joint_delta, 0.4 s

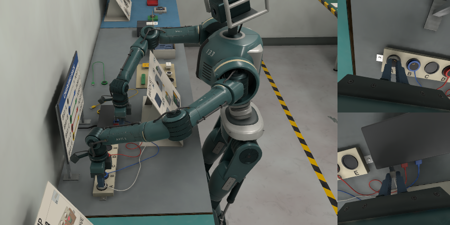R joints 91 1 -115 70 100 -67 67, 489 32 898, 0 1 -100, -1 -100 -1, 14. L joints 85 47 -106 66 95 -71 16, 550 373 893, 0 0 -100, -4 -100 0, 12. Torso joints 447. Base. Camera 349 1491 1951, -4 -83 -56, -100 4 0

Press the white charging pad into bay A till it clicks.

R497496501490503497494486 L480490501479500516491500 T499 B500500500
